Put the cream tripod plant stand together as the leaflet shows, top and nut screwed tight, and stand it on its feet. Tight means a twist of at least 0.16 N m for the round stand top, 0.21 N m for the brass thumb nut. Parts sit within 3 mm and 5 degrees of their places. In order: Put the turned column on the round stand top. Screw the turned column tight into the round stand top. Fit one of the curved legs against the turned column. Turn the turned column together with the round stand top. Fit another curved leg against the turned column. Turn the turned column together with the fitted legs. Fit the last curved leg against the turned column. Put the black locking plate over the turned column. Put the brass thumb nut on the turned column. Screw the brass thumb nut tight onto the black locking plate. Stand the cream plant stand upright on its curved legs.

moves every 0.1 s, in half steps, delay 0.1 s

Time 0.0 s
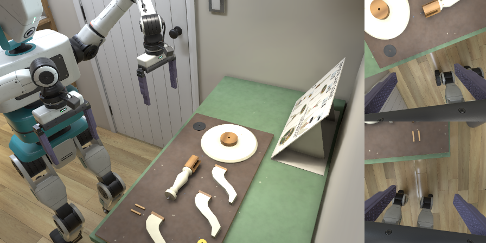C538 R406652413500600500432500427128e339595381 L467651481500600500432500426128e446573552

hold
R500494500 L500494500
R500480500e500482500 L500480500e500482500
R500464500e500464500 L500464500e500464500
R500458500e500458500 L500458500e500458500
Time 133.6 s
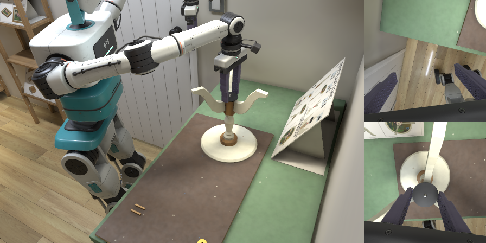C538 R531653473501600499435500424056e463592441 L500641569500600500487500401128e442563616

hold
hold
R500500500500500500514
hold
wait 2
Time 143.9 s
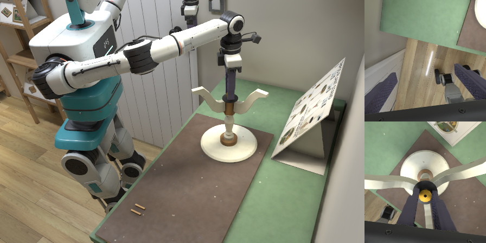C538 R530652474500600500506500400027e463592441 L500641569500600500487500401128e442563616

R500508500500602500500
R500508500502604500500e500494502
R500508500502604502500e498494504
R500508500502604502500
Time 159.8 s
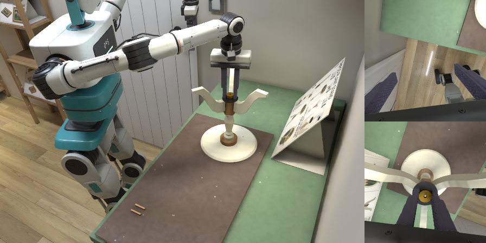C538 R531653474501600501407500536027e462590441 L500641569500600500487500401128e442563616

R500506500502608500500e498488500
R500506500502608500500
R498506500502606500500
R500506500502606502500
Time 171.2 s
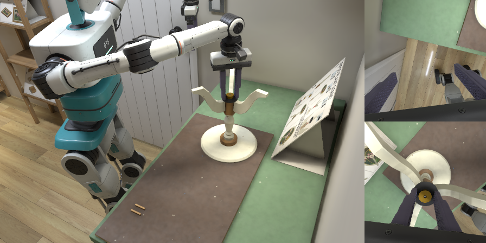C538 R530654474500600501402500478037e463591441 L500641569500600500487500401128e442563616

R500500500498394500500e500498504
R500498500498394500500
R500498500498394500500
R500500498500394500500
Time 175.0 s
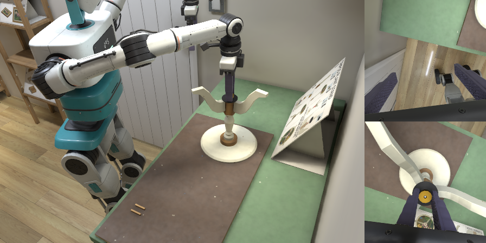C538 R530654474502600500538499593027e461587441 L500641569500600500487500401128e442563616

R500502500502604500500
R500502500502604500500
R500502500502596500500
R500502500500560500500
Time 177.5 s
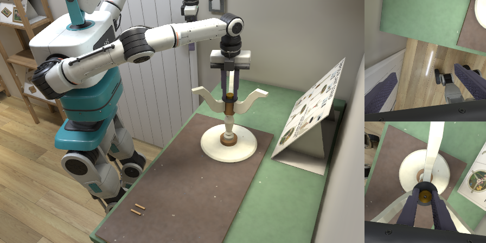C538 R530654474501600500597499478027e461584444 L500641569500600500487500401128e442563616

R500502500500580500500
R500502502500550500500
hold
hold
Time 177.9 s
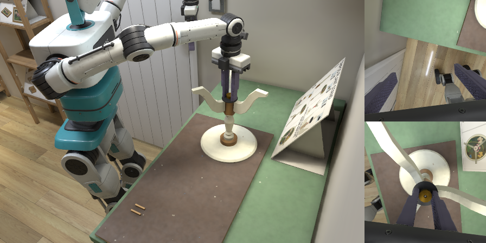C538 R530654473501600500567499426027e460583445 L500641569500600500487500401128e442563616

hold
R500502500500500500513
hold
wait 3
R500502502
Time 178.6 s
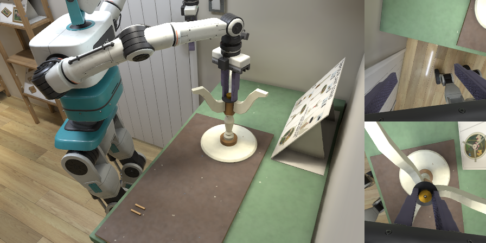C538 R530654473501600500566499425040e460583445 L500641569500600500487500401128e442563616

R500496502
R500486502
R502472498498496498500
R502464496496490498500
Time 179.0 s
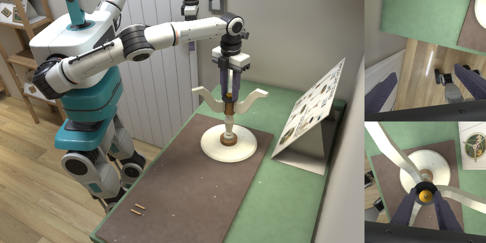C538 R530653474501600500566499425040e460583445 L501641569500600500487500401128e442563616

R500468492496482498500
R503480490494474496500
R503488486490468495500
R503492486488464493500
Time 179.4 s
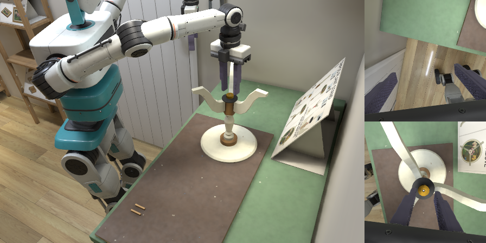C538 R531646472503600497575495434040e459580446 L500641569500600500487500401128e442563616

R505494488490464493500
R503496486490466493500
R505496486492466494532
R505494488494464494500
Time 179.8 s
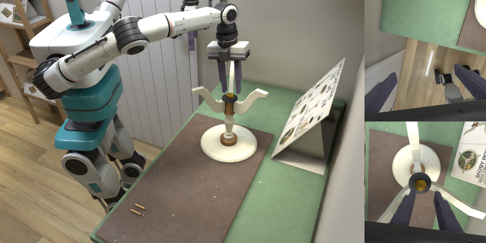C538 R531645469510599490590487458040e457576443 L500641569500600500487500401128e442563616

R505496488494464492500
R503498488497466490500e482476467
R503498488499466490500
R505496488499464490500
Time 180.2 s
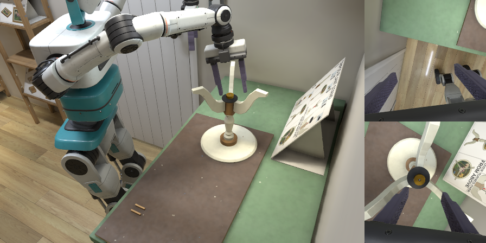C538 R532644467519598490597479485072e454572436 L500641569500600500487500401128e442563616

R505498490499464490500
R505498488499464490500
R503498490501466490500
R503500490503466488500
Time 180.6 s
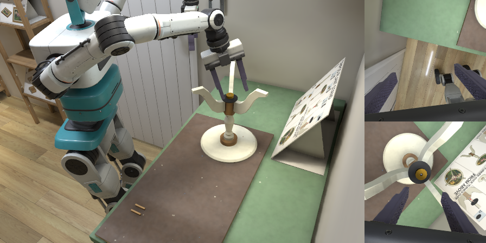C538 R533643464529596496595472512072e450570427 L500641569500600500487500401128e442563616

R503502490503466486500
R503502490503466486500
R503500490505466486500
R503502490505466486500
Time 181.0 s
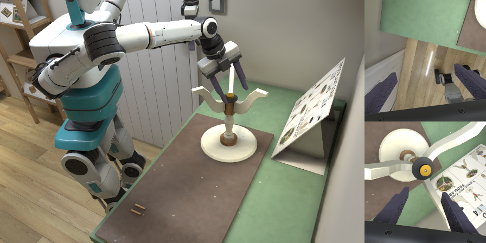C538 R534643462537593505587463533072e446571416 L500641569500600500487500401128e442563616

R500504492505466486500
R500504492507468484500
R500504492507468482500
R501506490507468482500
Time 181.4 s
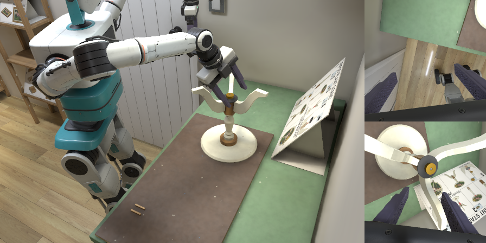C538 R534644460545587521568451555072e441576404 L500641569500600500487500401128e442563616

R500506492507468482500
R498508492507470482500
R498508492507470480500
R498508492507470480500
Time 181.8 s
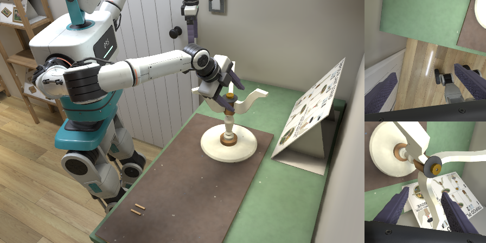C538 R534645458550578537545440566072e437585394 L500641569500600500487500401128e442563616

R496510492507470480500
R496512492507470478500
R496514494507470476500
R494514494507472474500
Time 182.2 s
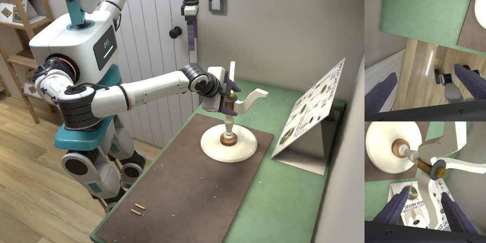C538 R533647456551568553519431570072e432597386 L500641569500600500487500401128e442563616

R494514492505474474500
R494518492505474474500
R494520496506474472500
R492522496504474472500
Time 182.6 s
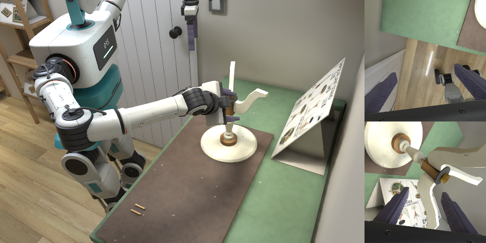C538 R532651454551555566491427568072e428609382 L500641569500600500487500401128e442563616

R490522495504476472500
R492524496504478470500
R492526498502478468500
R490528499500480468500
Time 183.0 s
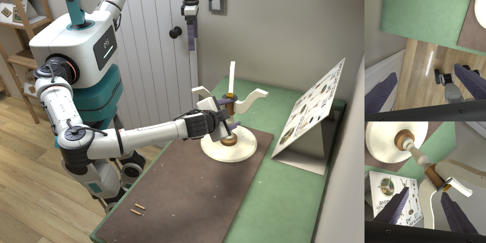C538 R531655454548544576466429562072e426621382 L500641569500600500487500401128e442563616

R490532499498482468500
R490534499498482468500
R488534499498482466500
R488536501496484466500
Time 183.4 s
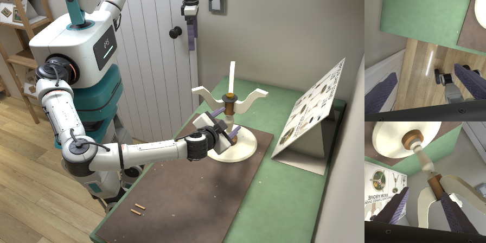C538 R528663453545531584438443554072e425631383 L500641569500600500487500401128e442563616

R488540505494488466500
R488540505494490464500e497536512
R488542507494490464500e495534514
R488544507492492466500
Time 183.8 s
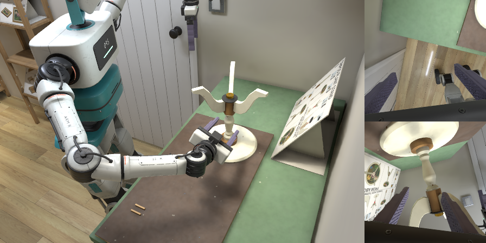C538 R526670454543523587422461549072e424640386 L500641569500600500487500401128e442563616

R487544509492494466500
R487544509492496466500
R492538508494496472500
R494524506495496482500
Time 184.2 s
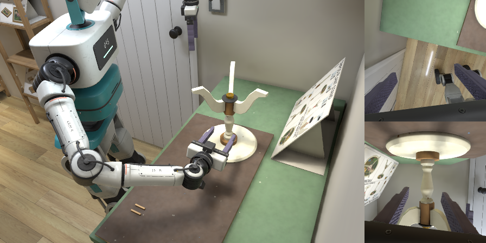C538 R523681455544516588412490546072e422648389 L500641569500600500487500401128e442563616

R496514504497498490500
R498506502
hold
hold
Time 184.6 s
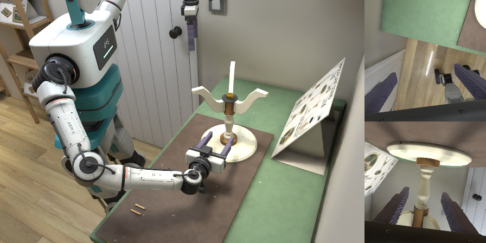C538 R522685456544514589410500544072e421651391 L500641569500600500487500401128e442563616

hold
R505506510500500500484
R513512523
R522520541500502500500
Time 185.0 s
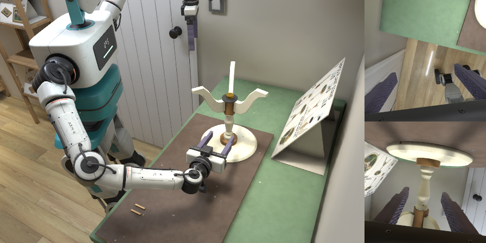C538 R522686458544514589410500544072e422652392 L500641569500600500487500401128e442563616

R529524558
R533522564
R533518560
R525514551
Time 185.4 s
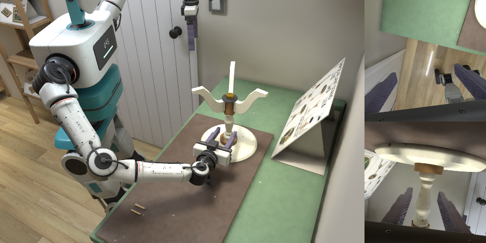C538 R529690470544513589411500545056e428656399 L500641569500600500487500401128e442563616

R520508539500502500460
R513504525500502500460
R507502512500500500464
R504502506
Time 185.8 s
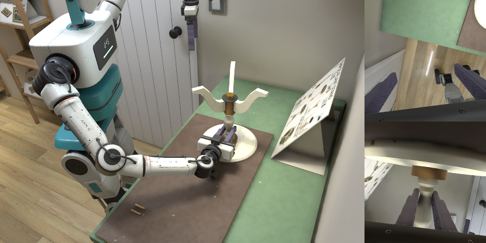C538 R533692478545513588411500545028e433658406 L500641569500600500487500401128e442563616

hold
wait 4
R500494502
R498482500
R492458492
